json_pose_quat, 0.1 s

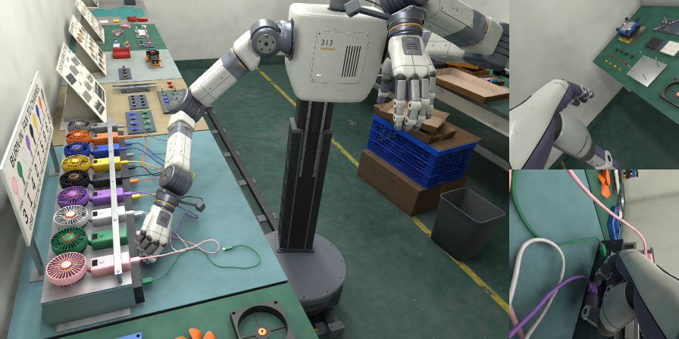R 525 -554 18, 19 -59 -78, 97 22 7, 4, tips 19 34 106, 19 61 108, 6 45 62, -10 43 56, -22 42 51. L 607 -13 498, 0 0 -100, -100 0 0, 96, tips 15 12 123, 21 -106 124, 4 -106 125, -13 -107 122, -28 -104 102. Base. Camera 1285 -321 791, -84 6 -54, 4 100 5
{"right": {"position": [0.525, -0.554, 0.018], "rotation": [0.276, 0.596, 0.732, -0.179], "gripper": 0.004, "thumb": [0.019, 0.034, 0.106], "index": [0.019, 0.061, 0.108], "middle": [0.006, 0.045, 0.062], "ring": [-0.010, 0.043, 0.056], "little": [-0.022, 0.042, 0.051]}, "left": {"position": [0.607, -0.013, 0.498], "rotation": [0.001, 0.707, -0.707, 0.000], "gripper": 0.096, "thumb": [0.015, 0.012, 0.123], "index": [0.021, -0.106, 0.124], "middle": [0.004, -0.106, 0.125], "ring": [-0.013, -0.107, 0.122], "little": [-0.028, -0.104, 0.102]}, "base": [0.000, 0.000, 0.000]}

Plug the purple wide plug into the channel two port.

{"right": {"position": [0.523, -0.564, 0.016], "rotation": [0.275, 0.592, 0.736, -0.181], "gripper": 0.000, "thumb": [0.020, 0.054, 0.094], "index": [0.022, 0.041, 0.095], "middle": [0.007, 0.044, 0.063], "little": [-0.021, 0.041, 0.051]}, "left": {"position": [0.607, -0.015, 0.497], "rotation": [0.000, 0.707, -0.707, 0.000]}}
